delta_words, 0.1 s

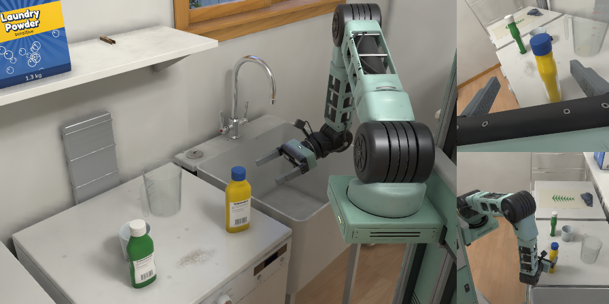R 118 650 1073, -88 30 -38, -38 7 92, 110. Camera 1694, 0 48 88, 100 0 0

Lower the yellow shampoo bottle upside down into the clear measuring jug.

R left 14 down 39 away 16 tipaway 4 tipright 1
